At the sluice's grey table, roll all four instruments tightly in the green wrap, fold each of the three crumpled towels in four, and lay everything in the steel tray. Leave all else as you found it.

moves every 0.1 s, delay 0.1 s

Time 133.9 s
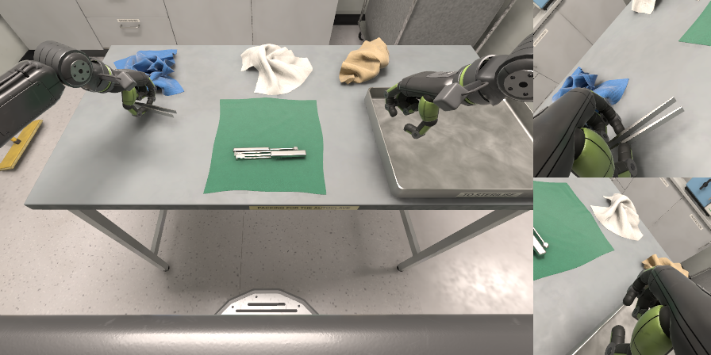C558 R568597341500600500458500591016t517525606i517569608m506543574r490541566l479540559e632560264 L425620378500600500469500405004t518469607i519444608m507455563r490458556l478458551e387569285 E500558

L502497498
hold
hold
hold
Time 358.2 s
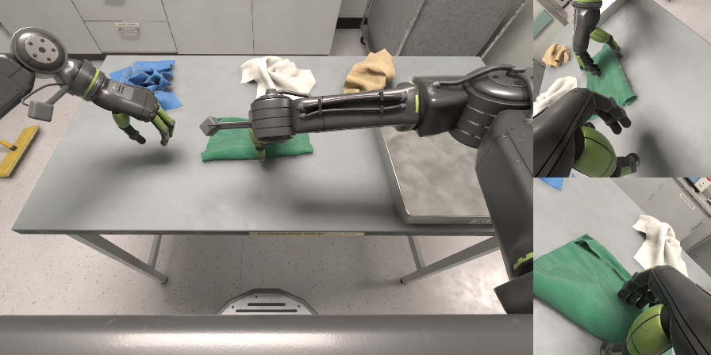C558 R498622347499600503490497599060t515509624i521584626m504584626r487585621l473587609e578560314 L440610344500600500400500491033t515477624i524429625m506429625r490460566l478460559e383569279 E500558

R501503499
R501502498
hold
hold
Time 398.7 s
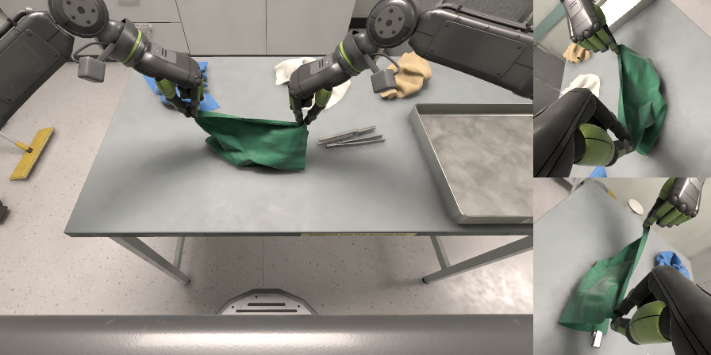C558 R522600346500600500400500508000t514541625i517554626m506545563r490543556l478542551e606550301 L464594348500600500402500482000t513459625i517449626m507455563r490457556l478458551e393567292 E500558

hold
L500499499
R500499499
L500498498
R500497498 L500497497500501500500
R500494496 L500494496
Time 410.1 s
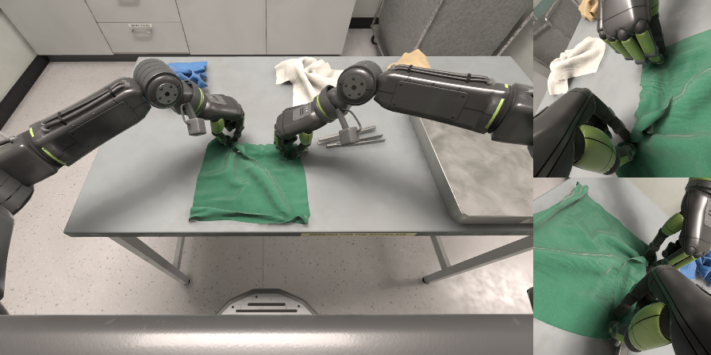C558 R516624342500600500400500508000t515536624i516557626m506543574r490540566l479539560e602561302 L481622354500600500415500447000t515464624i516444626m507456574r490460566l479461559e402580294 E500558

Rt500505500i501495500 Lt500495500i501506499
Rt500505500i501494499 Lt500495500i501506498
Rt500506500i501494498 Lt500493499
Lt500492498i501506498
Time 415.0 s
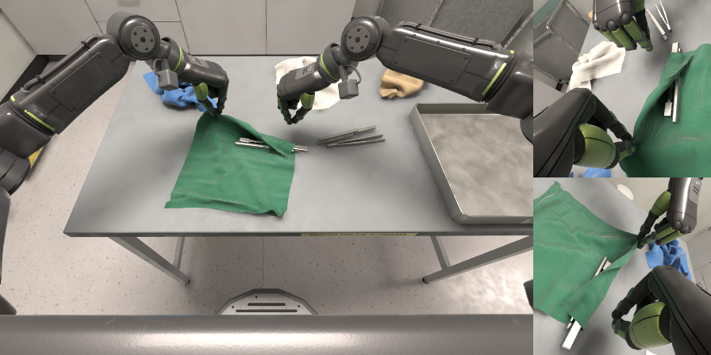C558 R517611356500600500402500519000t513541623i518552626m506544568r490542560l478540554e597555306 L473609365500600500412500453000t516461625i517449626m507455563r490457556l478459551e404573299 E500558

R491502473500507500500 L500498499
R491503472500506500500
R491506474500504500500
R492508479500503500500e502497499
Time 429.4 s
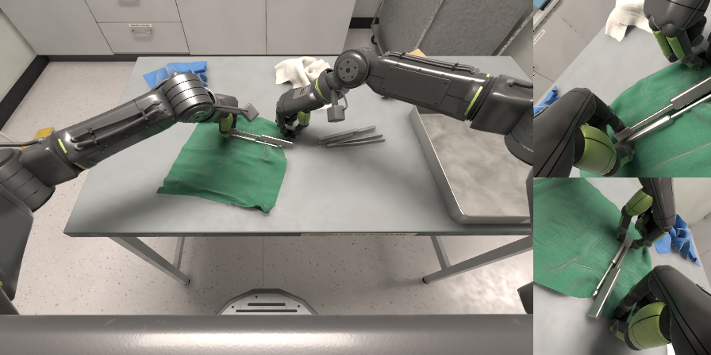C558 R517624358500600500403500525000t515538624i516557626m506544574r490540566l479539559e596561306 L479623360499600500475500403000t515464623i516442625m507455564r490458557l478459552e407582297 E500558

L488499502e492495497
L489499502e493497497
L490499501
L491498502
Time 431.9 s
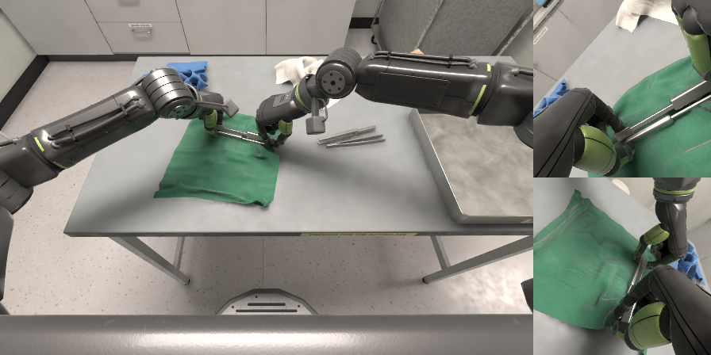C558 R506619346500600500403500526000t515538624i516557626m506544574r490540566l479539559e596556307 L471623362499600500475500403000t515464623i516442625m507455564r490458557l478459552e402580295 E500558

R497510497
R499510498 L500498499
R499508499
R499505499
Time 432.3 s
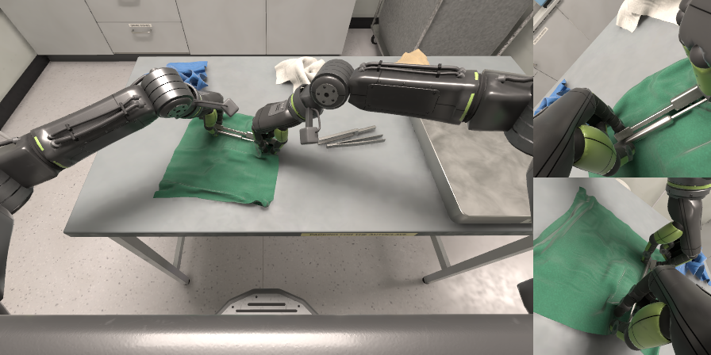C558 R504623344500600500403500526000t515538624i516557626m506544574r490540566l479539559e594558307 L471623362499600500475500403000t515464623i516442625m507455564r490458557l478459552e402580295 E500558

R500503499 L501498499
hold
hold
hold
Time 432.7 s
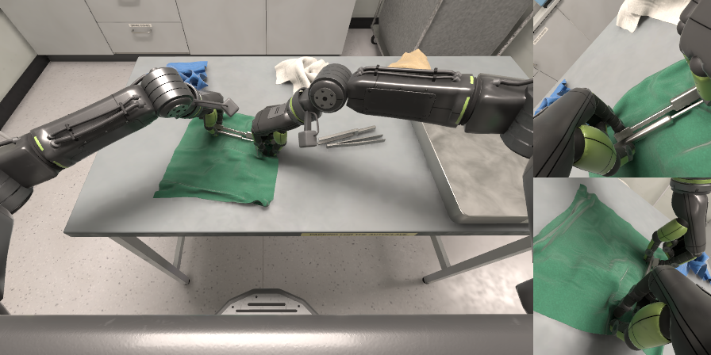C558 R504624344500600500403500526000t515538624i516556626m506544574r490540566l479539559e594559308 L471623362499600500475500403000t515464623i516442625m507455564r490458557l478459552e402580295 E500558

R502501499i499500499
R504501498
R507501497t500499500
R509500497e505497498
R512500496t500499500i500501500
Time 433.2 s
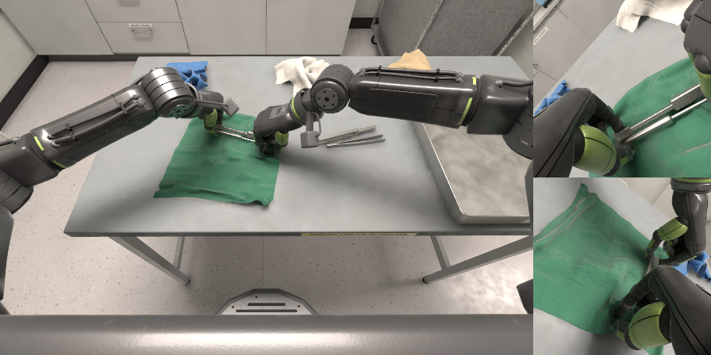C558 R505625344500600500403500526000t515539624i516556625m506544574r490540566l479539559e595559307 L471623362499600500475500403000t515464623i516442625m507455564r490458557l478459552e402580295 E500558

R513500495t500503499i500496499m500500499r500500499l500500499
R513500496t501508497i502492497m500500497r500500497l500500498
R513500496t501513496i502487495l500500497
R514500496m500500497r500500497
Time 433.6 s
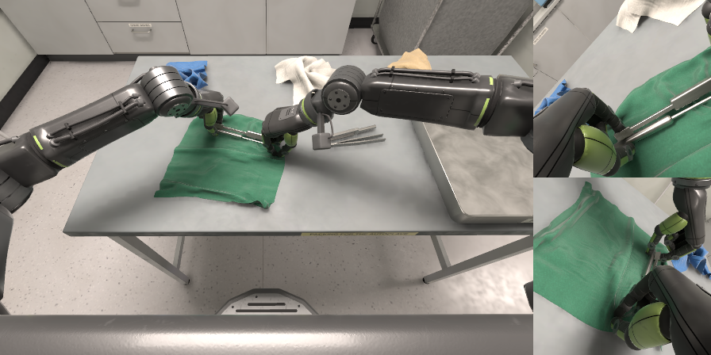C558 R510624343500600500403500526000t515542623i517554624m506544573r490540565l479539559e599557305 L471622362499600500475500403000t515464623i516442625m507455564r490458557l478459552e402579295 E500558

R513499496t501509497m500500497r500500497l501501497
R513499496t501508497i501491497m500500497r500500497
R512500496t501506498i501493498m500500497r500500497l501501498
R511500496t501504498i501494498m500500497r500500497l500500498
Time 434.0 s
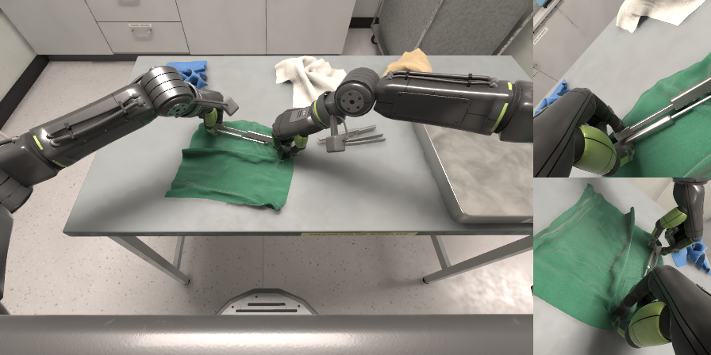C558 R515624341500600500403500526000t515544623i517553624m506544569r490540561l479540555e604558302 L471622362499600500475500403000t515464623i516442625m507455564r490458557l478459552e402579295 E500558

R509500496t501503499i501495498m500500497l500500498
R507500497t501501500i501497499m500500497r500501498
R505500498t500501500i500499499l500501499
Rt500501500i500499500m500500499r499502500l500501500
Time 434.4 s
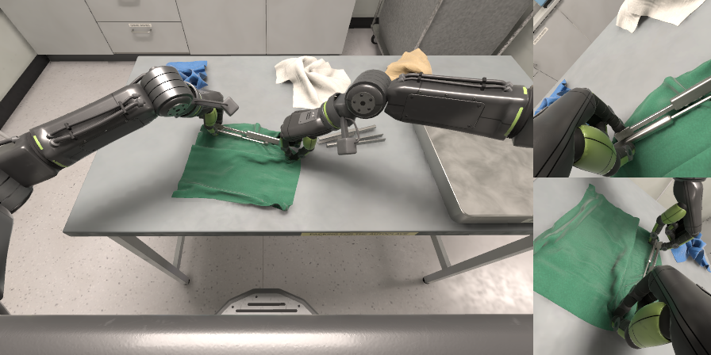C558 R519624340500600500403500526000t515542623i517554624m506544566r490540558l479540553e607558299 L471622362499600500475500403000t515464623i516442625m507455564r490458557l478459552e402579295 E500558

Rt501500500m500500502r499501501l500500501
Rr500501502l500500502
Ri500499500r500500502
Rm500500502r500500502l501499502
R500500499t500499500m500500502
R499498498i500501500m500499503r500500502l501499502
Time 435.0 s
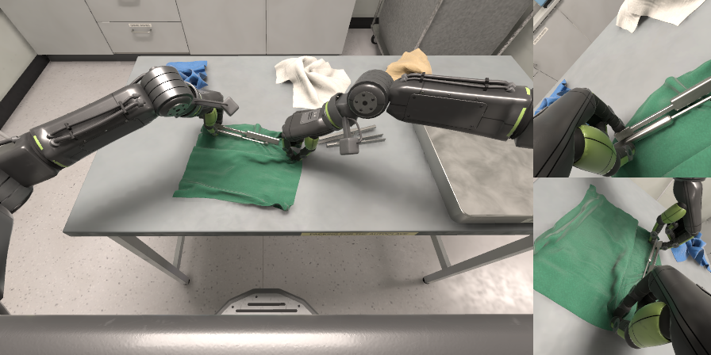C558 R520624340500600500403500525000t515541623i516554625m506544567r490541560l478540555e607558299 L471622362499600500475500403000t515464623i516442625m507455564r490458557l478459552e402579295 E500558

R498495497
R496491496m500500502r500499502 L500499499
R492487494l500500501
R486488489t500497501i500502501m500500502r500500502l500500502e495489505
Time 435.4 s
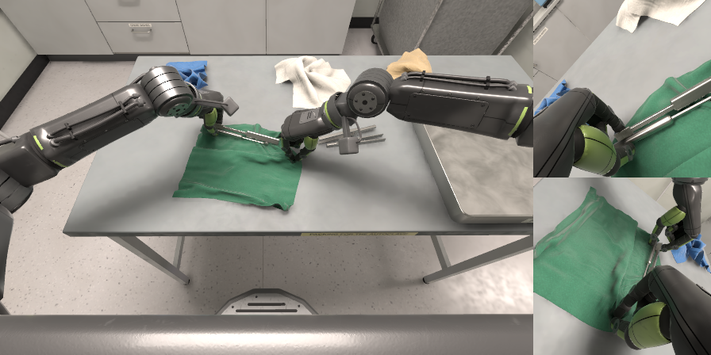C558 R519623339500600499403500526000t515540623i516555625m506543570r490541562l479539556e607557299 L471622362499600500475500403000t515464623i516442625m507455564r490458557l478459552e402579295 E500558

R479490485m500500502r500500502e490492508 L499500499
R472494481m500500502r500500502l500500502e485497511
R468497479m500500502r500500502e482497513 L500501499
R467499478r500500501e478500514
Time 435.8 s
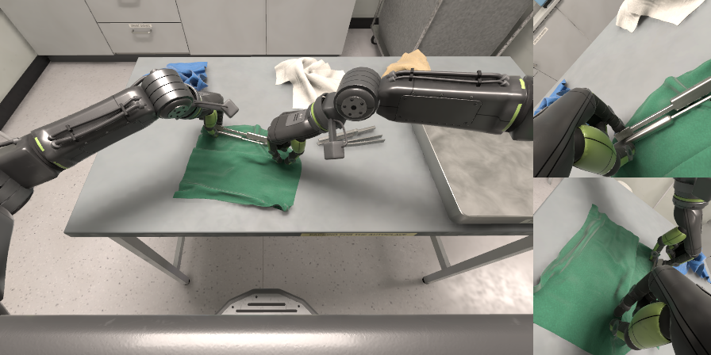C558 R512620335500600500403500526000t515538624i516557626m506543572r490541565l479539558e603555302 L471623362499600500475500403000t515464623i516442625m507455564r490458557l478459552e402580295 E500558

R466500477e476502514
R469501478 L500499499
R474503481 L500500499
R481505486 L500500499
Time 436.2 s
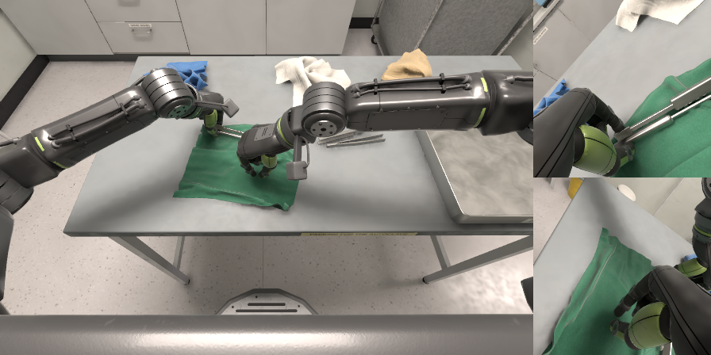C558 R496619324500600500403500526000t515538624i516557626m506543574r490541566l479539559e594554308 L471623362499600500475500403000t515464623i516442625m507455564r490458557l478459552e402580295 E500558

R488507491 L500500499
R494508495
R497508496 L501500499
R499505497
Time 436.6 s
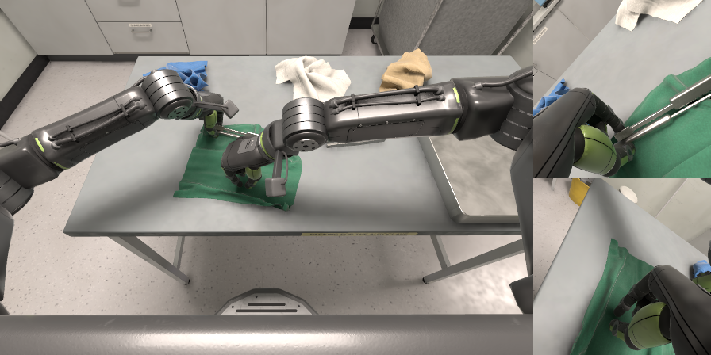C558 R490622320500600500403500526000t515538624i516557626m506543574r490541566l479539559e588558310 L471623362500600500475500403000t515464623i516442625m507455564r490458557l478459552e402580295 E500558

R500502498
hold
Ri499500500
hold
hold
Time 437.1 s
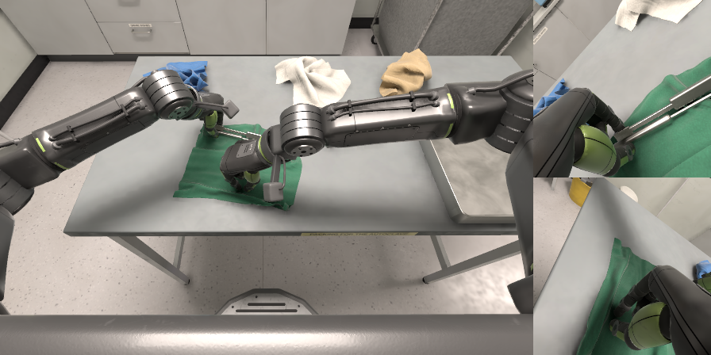C558 R490624320500600500403500526000t515538624i516556626m506543574r490541566l479539559e588559310 L471624362499600500475500403000t515464623i516442625m507455564r490458557l478459552e402580295 E500558

R500500499
R500500497i500500499
R500500494
R499500491
R498500489
R498500487i500500501
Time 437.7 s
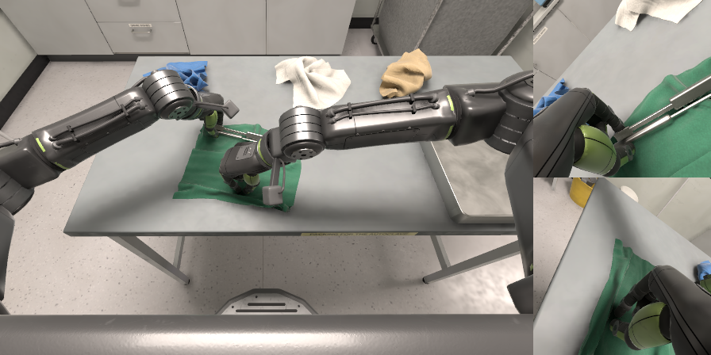C558 R489624318500600500403500526000t515538624i516556625m506543574r490541566l479539559e588559310 L471624362499600500475500403000t515464623i516443625m507455564r490458557l478459552e402580295 E500558

R498500487
R497500487
R497500487t501499500
R498500486i500501500
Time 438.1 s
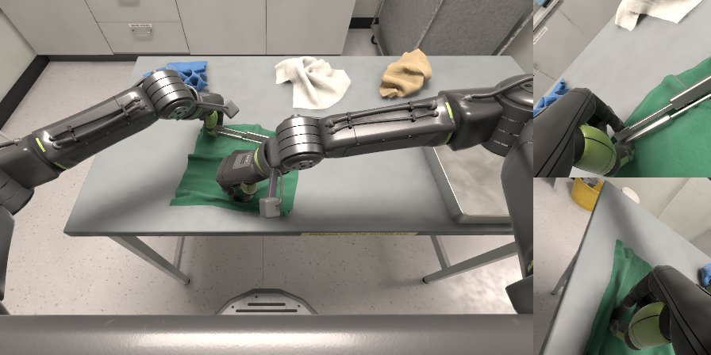C558 R488624313500600500403500526000t515538624i516555626m506543574r490541566l479539559e587561310 L471624362499600500475500403000t515464623i516443625m507455564r490458557l478459552e402580295 E500558

R498500488
R498500489
R499500492
R500500495t500499501
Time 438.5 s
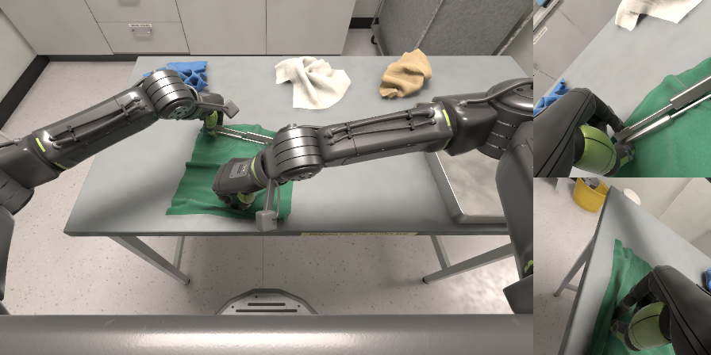C558 R487624308500600500403500526000t515537624i516556625m506544574r490541566l479539559e586563311 L471624362499600500475500403000t515464623i516443625m507455564r490458557l478459552e402580295 E500558

Ri499501500
hold
Ri500501500
hold
Rt501499500
R501498500
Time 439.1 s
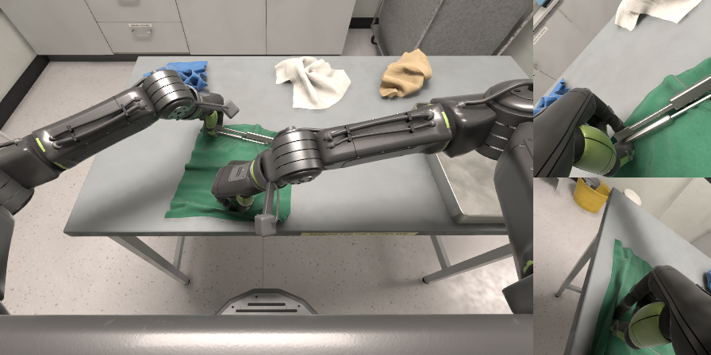C558 R487624307500600500403500526000t515538625i516557625m506544574r490541566l479539559e586563311 L471624362499600500475500403000t515464623i516443625m507455564r490458557l478459552e402580295 E500558

R502494501
R505488505
R509484509i500499500e508482499
R515484516500501500500t500501500
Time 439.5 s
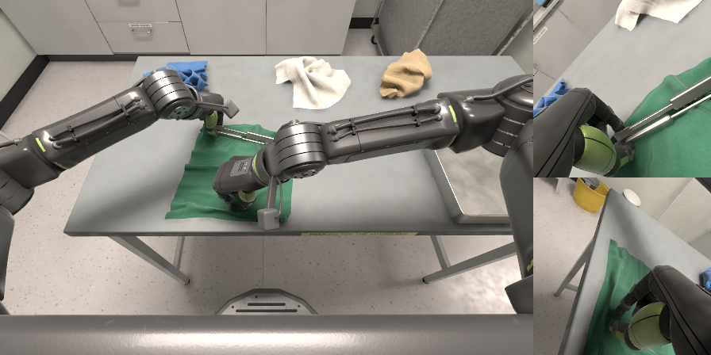C558 R489621309500600500403500526000t515537625i516557625m506544574r490541566l479539559e587561310 L471624362500600500475500403000t515464623i516443625m507455564r490458557l478459552e402580295 E500558

R521485522500502500500
R526488526500503500500
R530490530500504500500
R531492533500504500500
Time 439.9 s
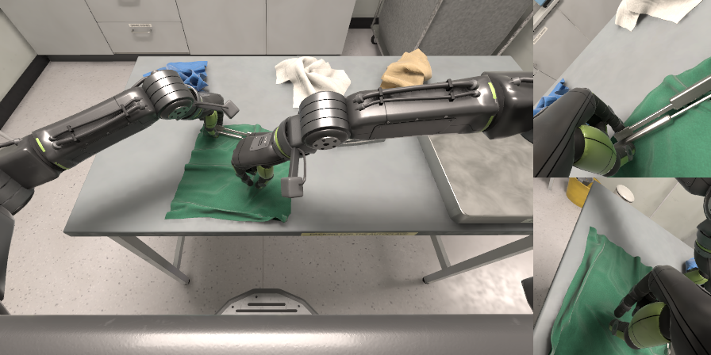C558 R498615319500600500404500529000t515538625i516556625m506543574r490541566l479539559e595554308 L471624362500600500475500403000t515464623i516443625m507455564r490458557l478459552e402580295 E500558

R530493534500504500500
R528495535500505500500
R525497537501506500500
R521500539501507500500e503499498
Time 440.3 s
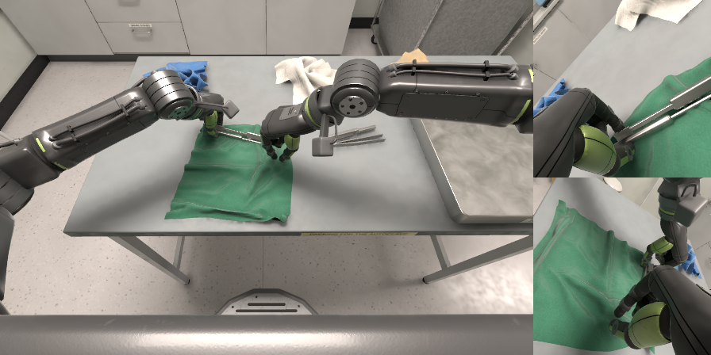C558 R510613335500600500407500536000t515538625i516556625m506543574r490541566l479539559e603551302 L471624362499600500475500403000t515464623i516443625m507455564r490458557l478459552e402580295 E500558

R517502539500508500500e499498501
R514502536500508500500
R512501531500507500500
R509501521500505500500
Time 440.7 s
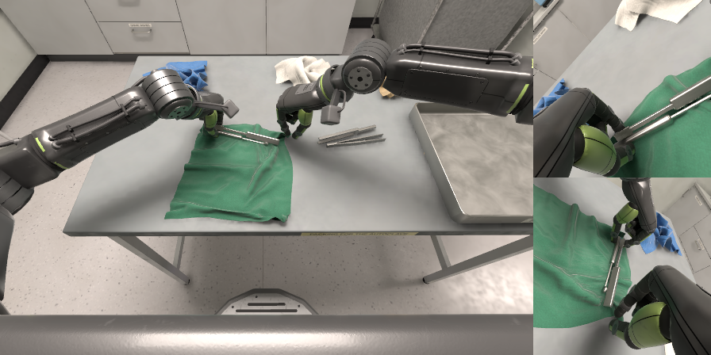C558 R517614351500600500411500546000t515538625i516556625m506543574r490541566l479539559e604551302 L471623362499600500475500403000t515464623i516443625m507455564r490458557l478459552e402580295 E500558

R506501512501503500500
R502500505
hold
hold
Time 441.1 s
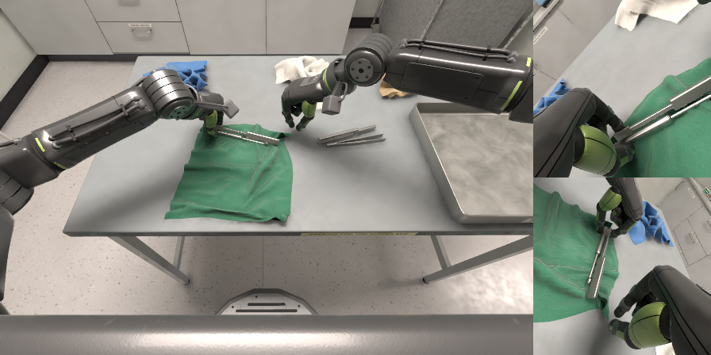C558 R519615357499600500413499550000t515538625i516556625m506543574r490541566l479539559e603552303 L471623362499600500475500403000t515464623i516443625m507455564r490458557l478459552e402580295 E500558

R500499499
hold
R499501499
R498503499
R496506500
R495509500
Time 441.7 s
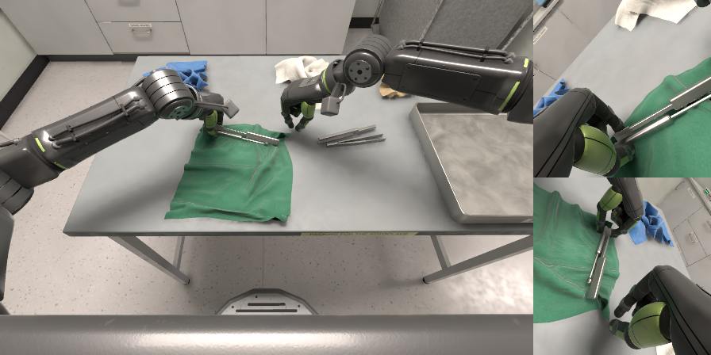C558 R519615357500600500413500549000t515538625i516556625m506543574r490541566l479539559e602553303 L471623362499600500475500403000t515464623i516443625m507455564r490458557l478459552e402580295 E500558

R494511500
R495511500
R496510500
R498508500
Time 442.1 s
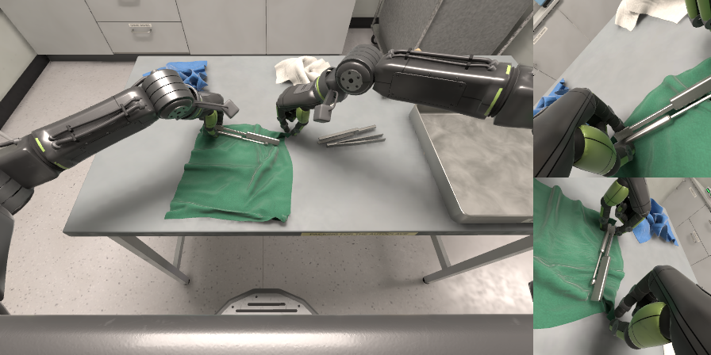C558 R517620357500600500413500549000t515538625i516556625m506543574r490541566l479539559e600555304 L471623362499600500475500403000t515464623i516443625m507455564r490458557l478459552e402580295 E500558

R499507499
R500505499
R500503499
R500501499
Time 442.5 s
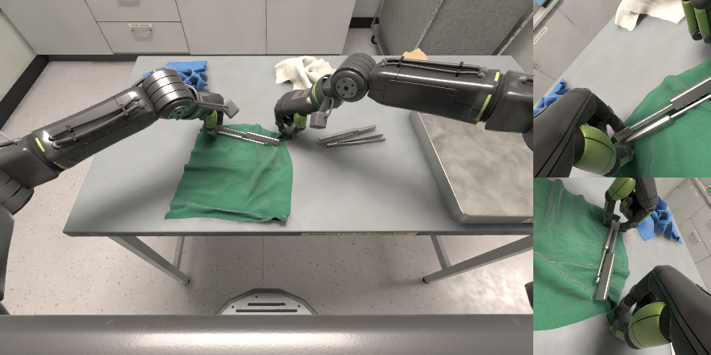C558 R516624357499600500413499549000t515538625i516556625m506543574r490541566l479539559e599557305 L471623362499600500475500403000t515464623i516443625m507455564r490458557l478459552e402580295 E500558

hold
Ri500501500
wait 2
R501499499500502500500
R501497499500503500500
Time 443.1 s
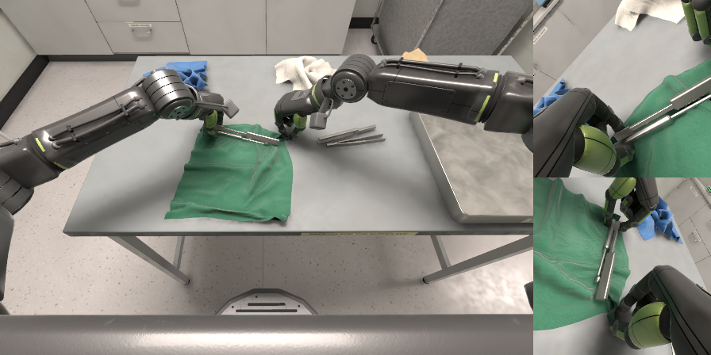C558 R516624357499600500413499549000t515538625i516556625m506544574r490541566l479539559e599557305 L471623362499600500475500403000t515464623i516443625m507455564r490458557l478459552e402580295 E500558

R500494500500505500500t499499500
R500491500500507500500
R500490499500508500500e500489501
R500490499500508500500e501490500
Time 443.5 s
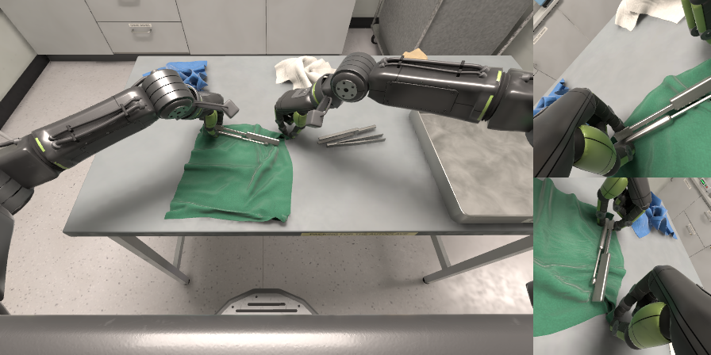C558 R516622357500600500417500556000t515537625i516557625m506544574r490541566l479539559e599556305 L471623362499600500475500403000t515464623i516443625m507455564r490458557l478459552e402580295 E500558

R500492499500507500500t501500500
R500495499500504500500
R500497499
hold
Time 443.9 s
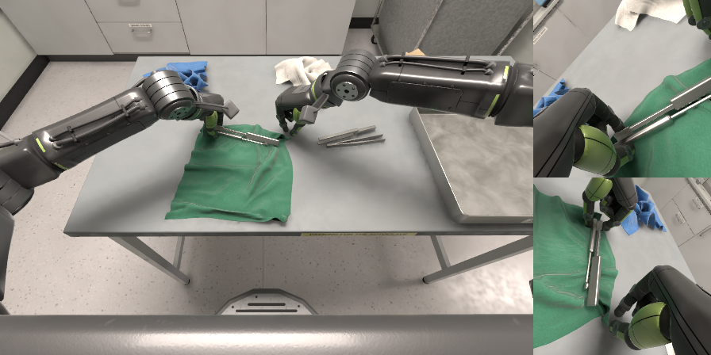C558 R516620357500600500423500564000t515537625i516557625m506544574r490541566l479539559e600553305 L471624362499600500475500403000t515464623i516443625m507455564r490458557l478459552e402580295 E500558

hold
R500499499500502500500t500494500i499506500
R500499499500505500500t500490500i499510500
R500498498500508500500
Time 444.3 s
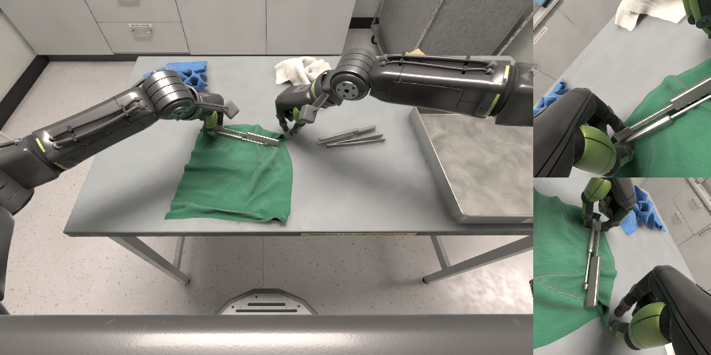C558 R516619357500600500424500565000t515536625i516558625m506544574r490541566l479539559e600553305 L471624362499600500475500403000t515464623i516443625m507455564r490458557l478459552e402580295 E500558

R500498498500511500500
R499499498500514500500
R499499498500516500500
R499499498500516500500
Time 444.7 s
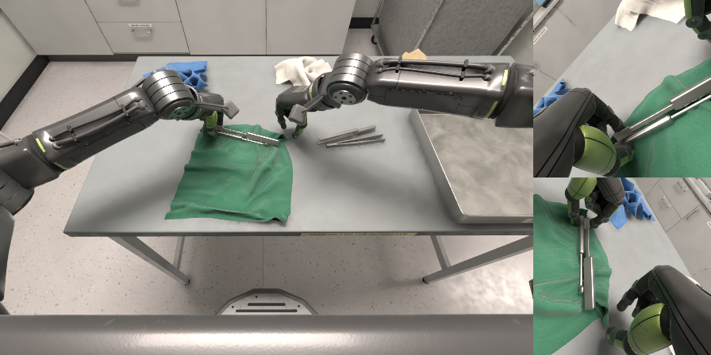C558 R516619357500600500435500576013t515527625i515566625m506544574r490541566l479539559e599554305 L471624362499600500475500403000t515464623i516443625m507455564r490458557l478459552e402580295 E500558

R500500498500515500500
R499502498500512500500
R499503498500508500500
R500505498500505500500
